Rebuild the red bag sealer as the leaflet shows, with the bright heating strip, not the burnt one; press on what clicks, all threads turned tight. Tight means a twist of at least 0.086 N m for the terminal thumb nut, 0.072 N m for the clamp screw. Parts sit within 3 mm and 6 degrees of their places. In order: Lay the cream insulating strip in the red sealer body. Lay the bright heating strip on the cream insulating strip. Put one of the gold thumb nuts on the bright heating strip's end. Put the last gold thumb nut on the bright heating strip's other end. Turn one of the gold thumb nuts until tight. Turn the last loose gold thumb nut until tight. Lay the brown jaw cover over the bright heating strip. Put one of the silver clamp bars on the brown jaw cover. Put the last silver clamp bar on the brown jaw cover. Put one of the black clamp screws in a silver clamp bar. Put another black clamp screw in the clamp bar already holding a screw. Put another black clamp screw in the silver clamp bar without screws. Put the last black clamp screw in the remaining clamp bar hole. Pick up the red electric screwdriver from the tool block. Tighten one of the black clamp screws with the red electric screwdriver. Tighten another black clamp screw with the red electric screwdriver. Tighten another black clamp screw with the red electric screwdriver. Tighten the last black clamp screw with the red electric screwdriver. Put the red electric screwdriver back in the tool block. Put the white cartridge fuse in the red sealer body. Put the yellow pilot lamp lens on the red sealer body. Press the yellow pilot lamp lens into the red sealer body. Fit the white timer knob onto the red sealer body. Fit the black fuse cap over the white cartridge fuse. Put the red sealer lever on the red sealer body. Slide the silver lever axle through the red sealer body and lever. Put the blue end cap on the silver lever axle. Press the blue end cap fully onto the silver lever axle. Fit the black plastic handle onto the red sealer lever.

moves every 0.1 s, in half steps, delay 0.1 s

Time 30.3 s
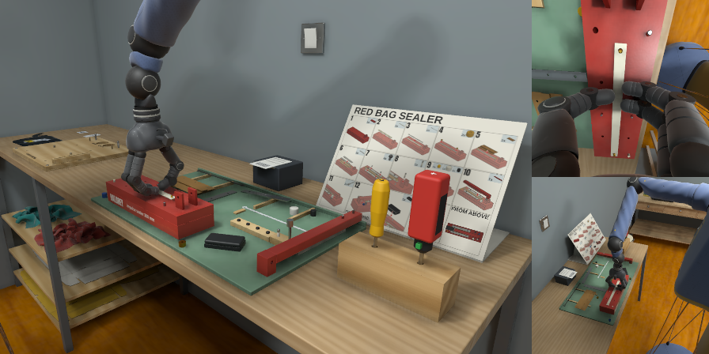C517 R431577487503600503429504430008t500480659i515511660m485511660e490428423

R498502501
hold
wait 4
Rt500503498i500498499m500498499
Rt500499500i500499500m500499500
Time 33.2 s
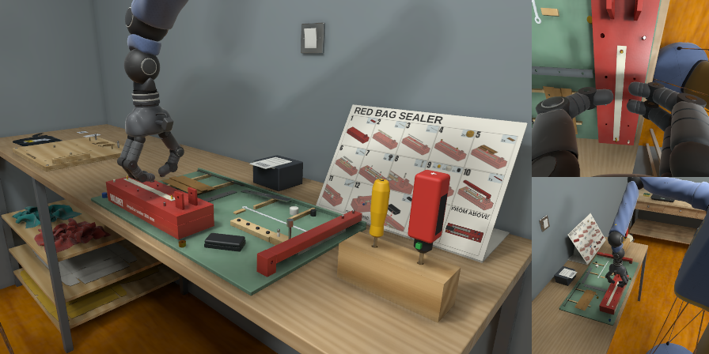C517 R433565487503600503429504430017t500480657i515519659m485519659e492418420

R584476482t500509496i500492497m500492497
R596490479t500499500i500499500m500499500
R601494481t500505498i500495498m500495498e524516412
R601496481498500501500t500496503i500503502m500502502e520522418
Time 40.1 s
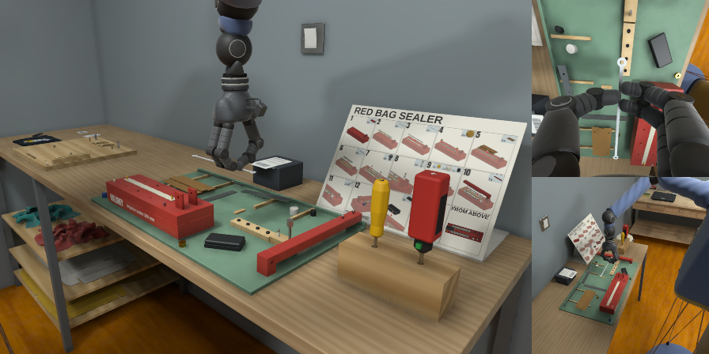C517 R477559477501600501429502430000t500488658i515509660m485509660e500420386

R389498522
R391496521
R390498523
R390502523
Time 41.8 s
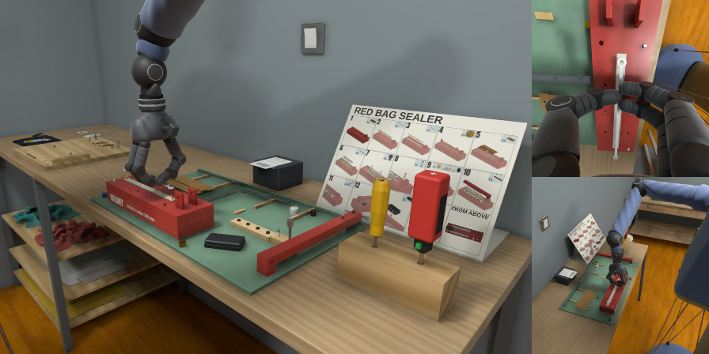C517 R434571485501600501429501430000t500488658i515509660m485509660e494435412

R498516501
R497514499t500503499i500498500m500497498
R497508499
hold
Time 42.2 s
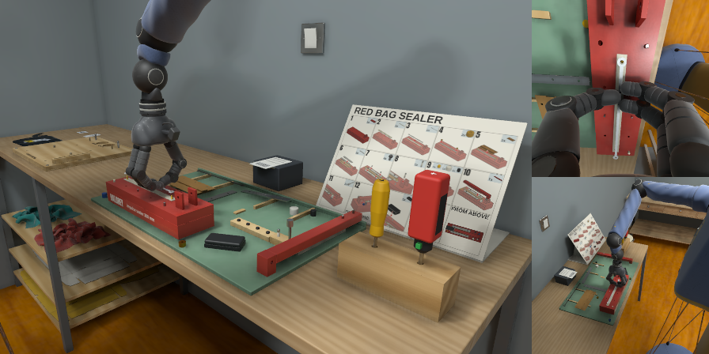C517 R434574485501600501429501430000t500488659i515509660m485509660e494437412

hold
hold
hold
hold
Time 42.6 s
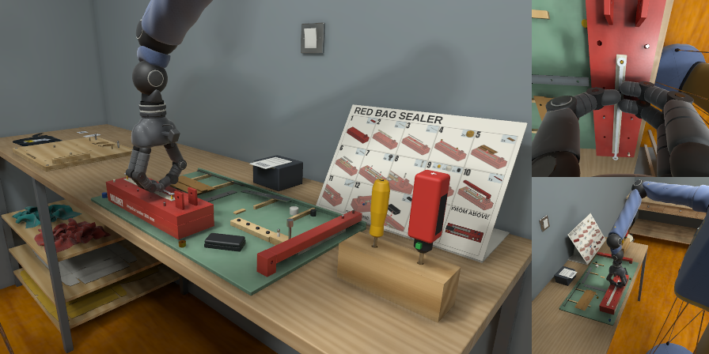C517 R434574485501600501429501430000t500488659i515509660m485509660e494437412

hold
R498500501
R498502501
R498502501
R496504500
R496504500
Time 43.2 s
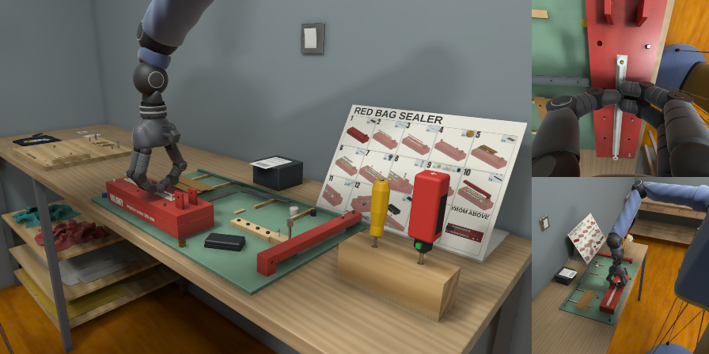C517 R434575485501600501429501430000t500488659i515509660m485509660e494438412

R498504501
R498504501
R496504500
R497502499
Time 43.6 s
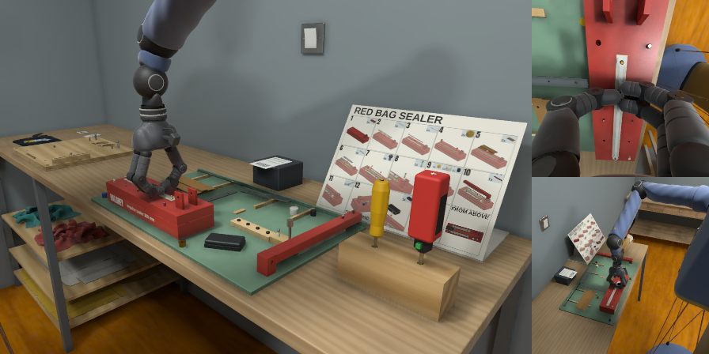C517 R434577485501600501429501430000t500488659i515509660m485509660e493439412

R498502501
hold
hold
hold
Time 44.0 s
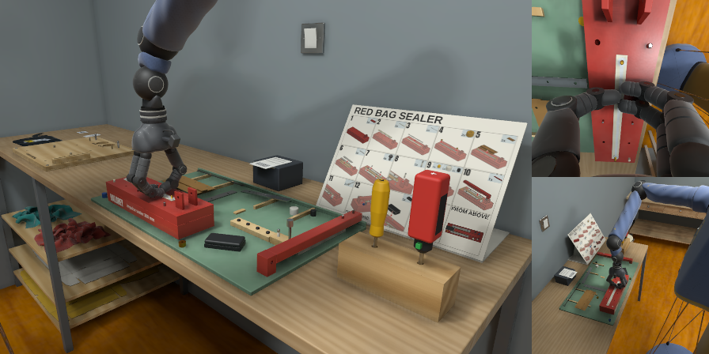C517 R434577485501600501429501430000t500489659i515509661m485507658e493439412

Rt500503498i500497498m500499501
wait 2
Rt500501499i500498499
Rt500500501i500499500m500500499
Rt500498500i500502500m500502499
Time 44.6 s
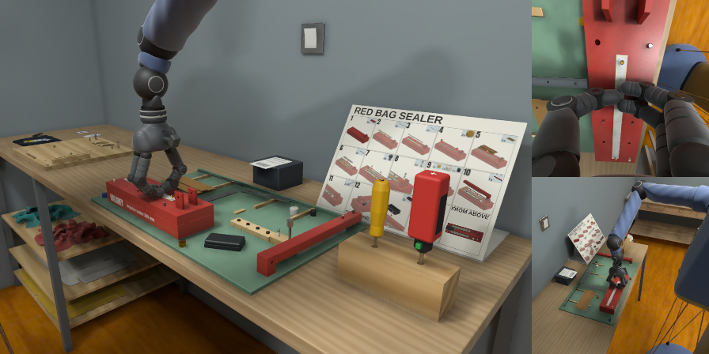C517 R434577485501600501429501430000t500489659i515509661m485506659e493439412

Rt500497500i500503500m500504499
Rt500494500i500507500m500508501
Rt500494500i500507500m500509502
hold
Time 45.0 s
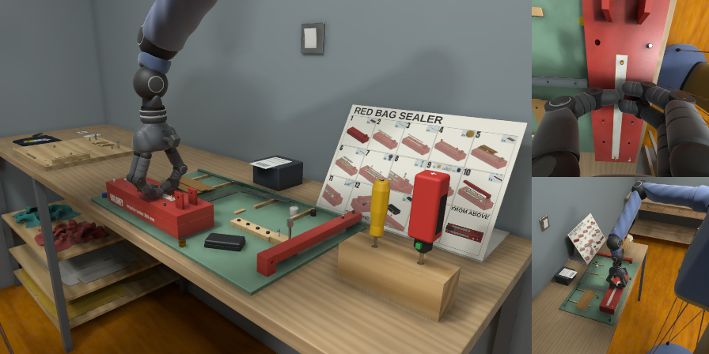C517 R434577485501600501429501430005t500485659i515513661m485511659e493439412

Rm500504501
hold
Rm500501500
R498496501m500501500
R498490501
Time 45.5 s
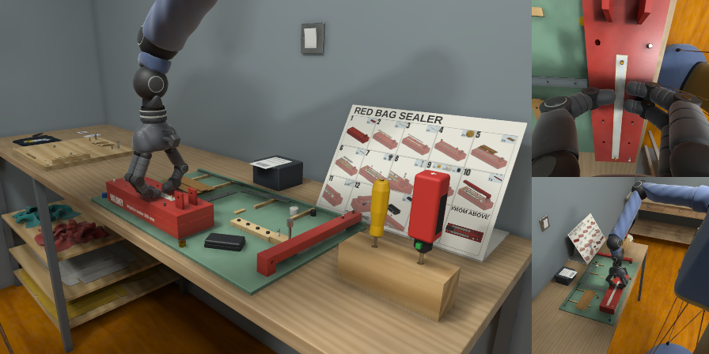C517 R434577485501600501429501430013t500482659i515517661m485516660e493439412

R497470499e505476496
R496444500
R496442502
R498468501
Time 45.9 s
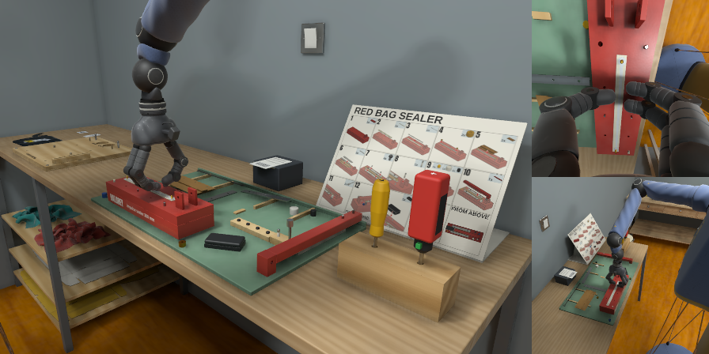C517 R434569485501600501429501430013t500481659i515517661m485517660e494432411

hold
hold
hold
hold
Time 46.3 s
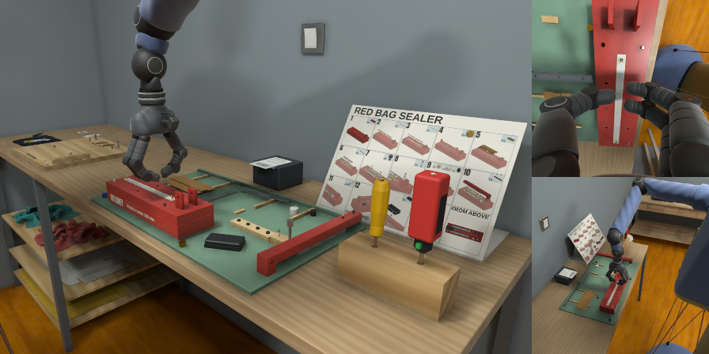C517 R434568485501600501429501430013t500481659i515517661m485517660e494432411

hold
R495498502
hold
hold
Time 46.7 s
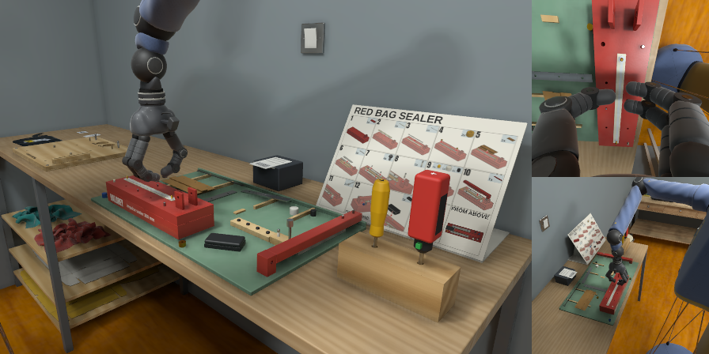C517 R434568485501600501429501430013t500481659i515517661m485517660e494432412

hold
R503482488t500495499i500505499m500505500
R511468471502502499500
R524472445502504499500t500496500
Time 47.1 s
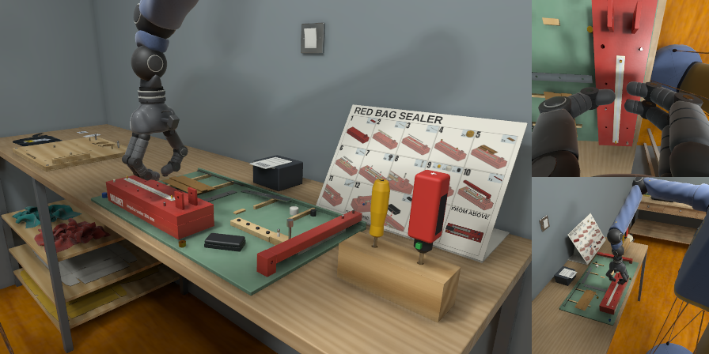C517 R435564483501600501428502430019t500478658i515520660m485520660e496430408

R533486422501506497500e522480413
R538494410501506497500
R541498407501504497500
R543506406502504499500
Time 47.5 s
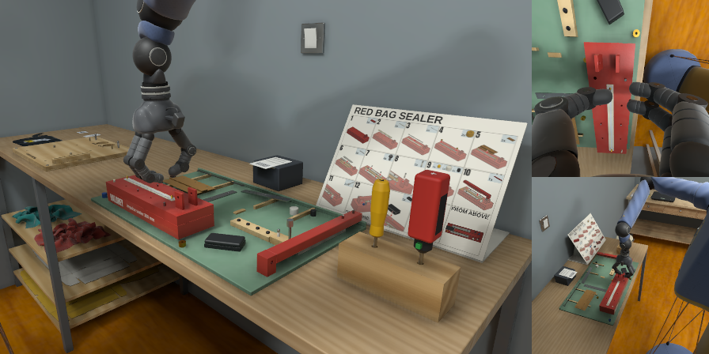C517 R444563464503600503426504433023t500477659i515522660m485522660e500427387

R541516411502506499500e505504386
R531544429501506497500
R520570452501506497500
R508582474
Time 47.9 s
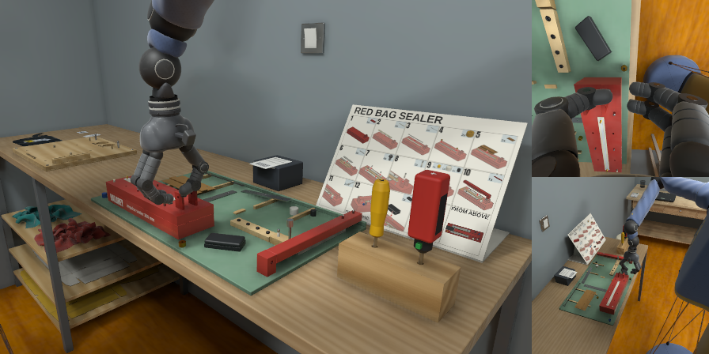C517 R452572448504600504423505436023t500477659i515522660m485522660e501432368

R500578491501504497500
R497562499e495542502
R497544499
R497522499
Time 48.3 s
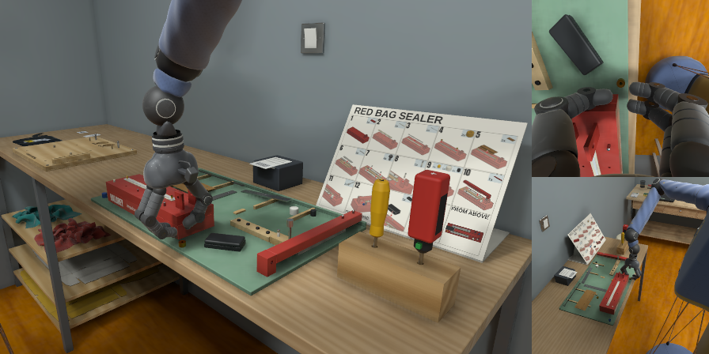C517 R452587447504600504422506438023t500477659i515522660m485522660e500442368

hold
hold
hold
hold
hold
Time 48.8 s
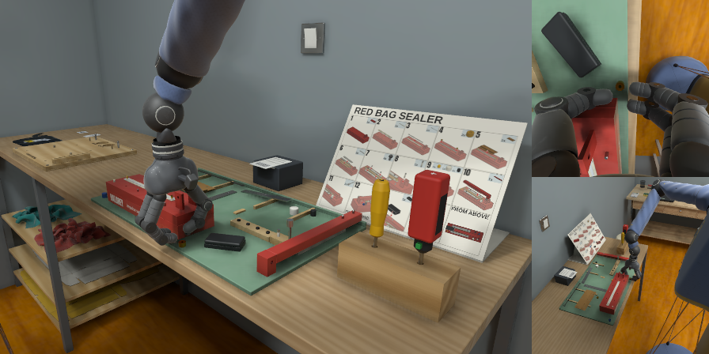C517 R453588447505600504422506438023t500477659i515522660m485522660e500442368

hold
R498508501500502500500
R499518503
R499518503
R498512501
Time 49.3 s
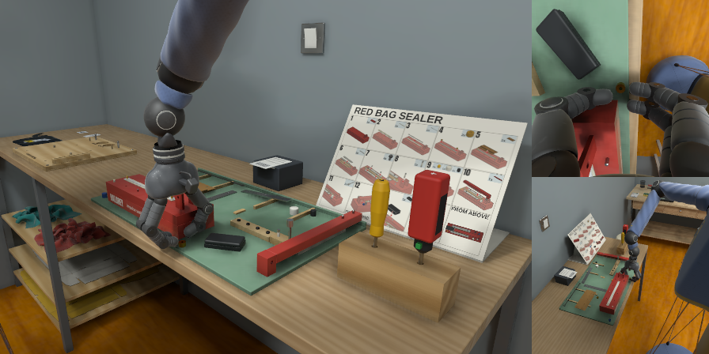C517 R453591447504600504421506438023t500477659i515522660m485522660e499445368

R498510501
R496510502
R496506502
hold
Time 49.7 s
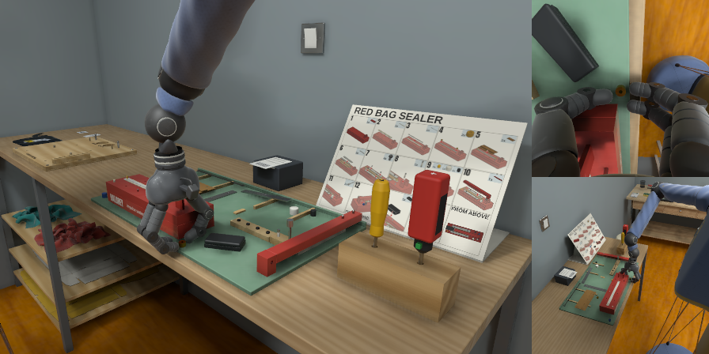C517 R453593447504600504421506438022t500477659i515522660m485521659e499446369

hold
R498498501
R498496501m500501502
hold
hold
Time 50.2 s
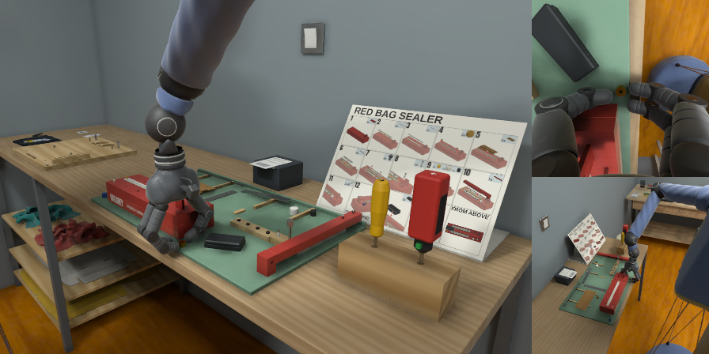C517 R453593447504600504421506438023t500477659i515522660m485522660e499446368

Rt500505500i500496501m500497501
Ri500495500m500495500
Rt500505500m500495500
R498498501t500504500i500500499m500495500
Rm500495500
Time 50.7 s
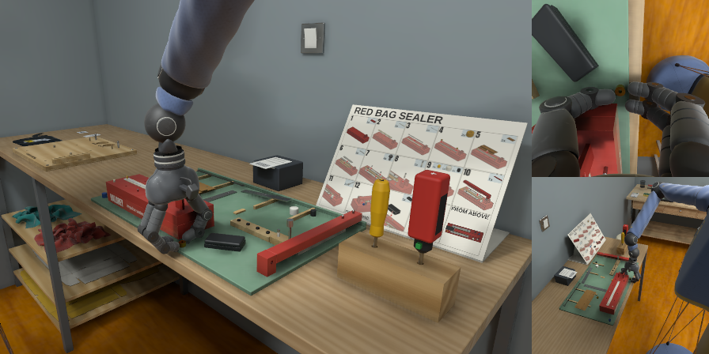C517 R453593447504600504421506438015t500482659i515520660m485518660e499446368

Rt500503500
Rt500499499i500498500m500499500
Rt500500499i500497500m500499499
Rt500500499i500497500
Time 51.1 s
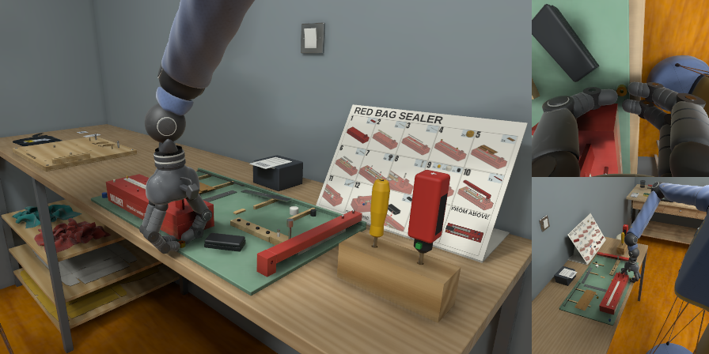C517 R453593447504600504421506438011t500484659i515520660m485514660e499446368

hold
Ri500498500
hold
hold
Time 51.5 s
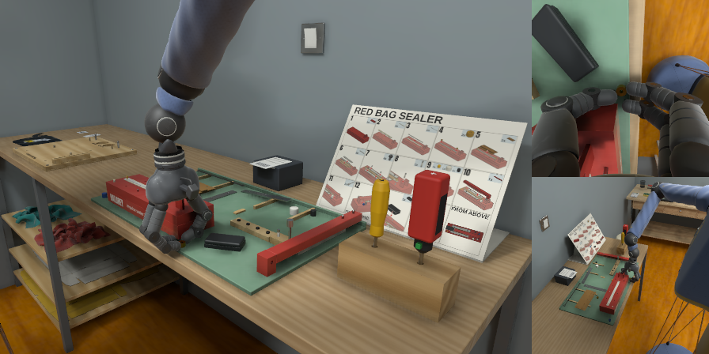C517 R453593447504600504421506438009t500484658i515517660m485514659e499446368

Rt500501500m500499500
hold
hold
R498490501
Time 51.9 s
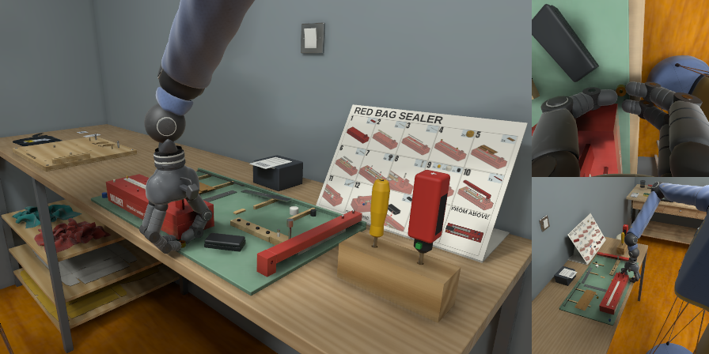C517 R453593447504600504421506438008t500484658i515517660m485513659e499446368

R498482501
R498478501i500498499
R498476501
R498464501e503476497
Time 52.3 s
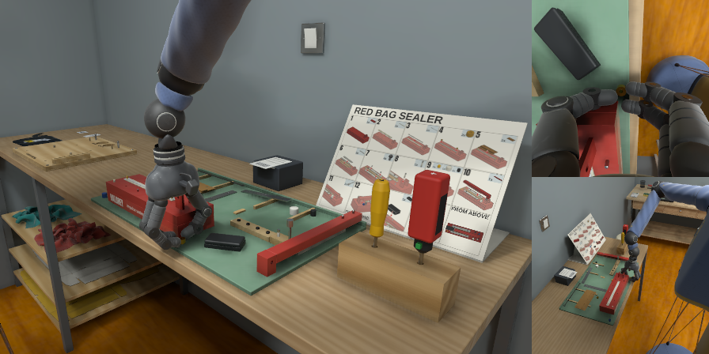C517 R453590447505600504421506438008t500484658i515517660m485513659e499444368

R496448500t500501499i500499500e505460498
R496430502e506452493
R494418507498498501500
R489416525498492501500
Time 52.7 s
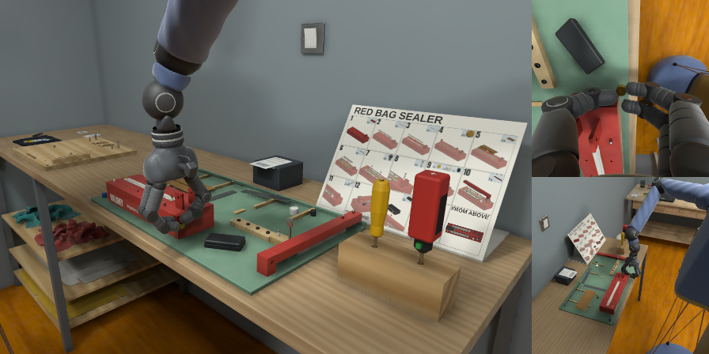C517 R453575448504600504422506438008t500484658i515517660m485513659e501434367

R482426548498486501500t500501500
R471450572497484499500
R467476587497484499500e498484597
R463492593500484500500i500498499m500499500
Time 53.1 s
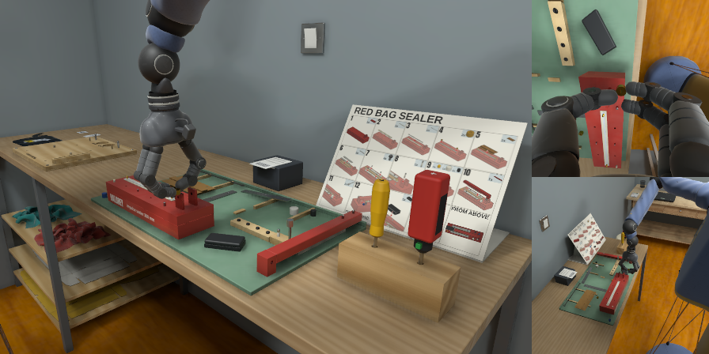C517 R448565459504600504428506431008t500484658i515517660m485513659e501427383

R464500586500484500500
R469514571500486500500
R476524555500488500500
R485532531502492499500
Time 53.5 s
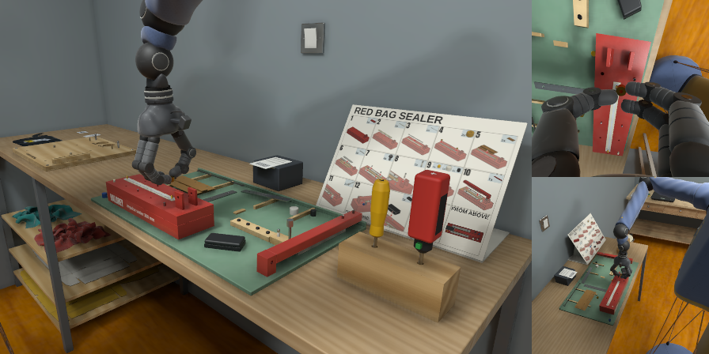C517 R442567476503600504436505423007t500484658i515517660m485512659e498431400

R492532512502496499500e497524508
R497520499e498512501
R497506499
hold
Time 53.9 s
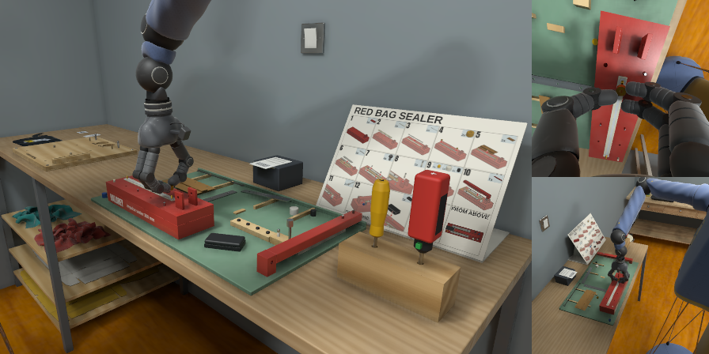C517 R441572479504600504439506421007t500484658i515517660m485512659e497434402

hold
hold
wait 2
R501500497
R502504495
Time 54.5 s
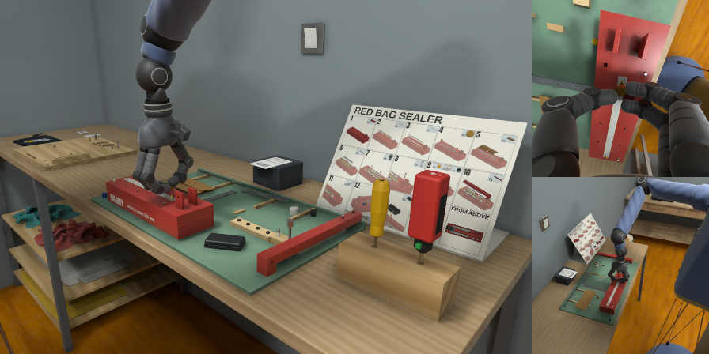C517 R441573479504600505439506421007t500484658i515517660m485512659e497434402

R501506497
R497506499
R498502501
R498498501
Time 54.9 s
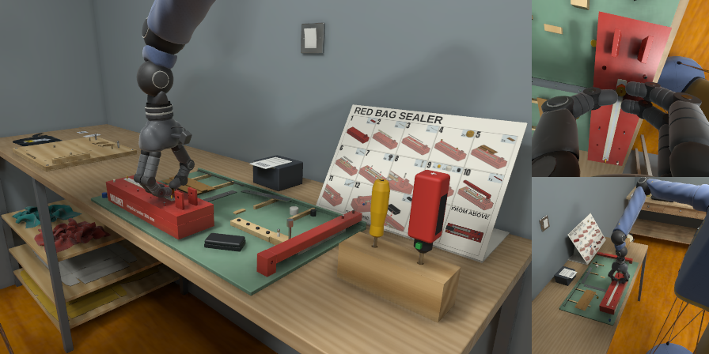C517 R441574478503600505438506421007t500484658i515517660m485512659e497435401

hold
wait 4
R497500499
R497502499
R497504499
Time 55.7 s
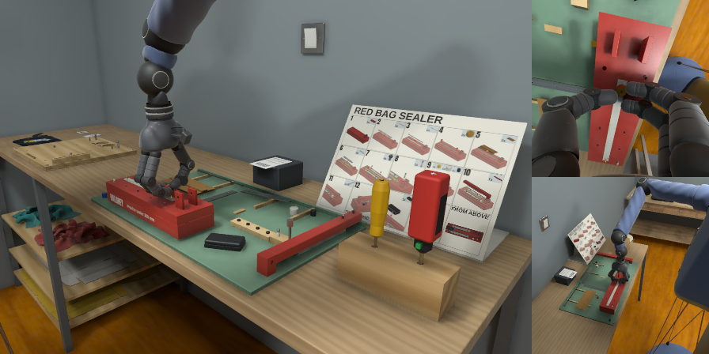C517 R441574478504600505438506421007t500484658i515517660m485512659e497435401

R498504501
R498504501
R498504501
hold
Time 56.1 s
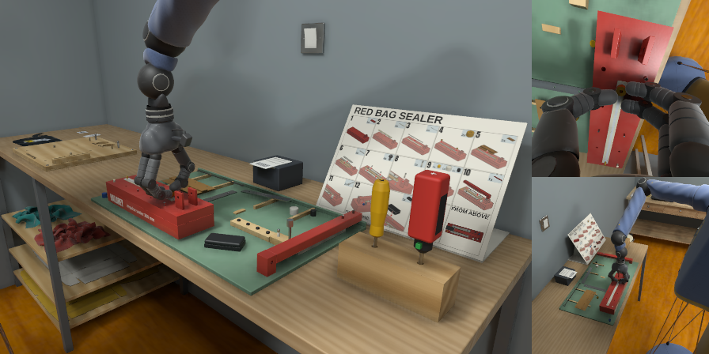C517 R441576478504600505438506421007t500484658i515517660m485512659e497436401

R496500500
hold
hold
R499498503500522500500
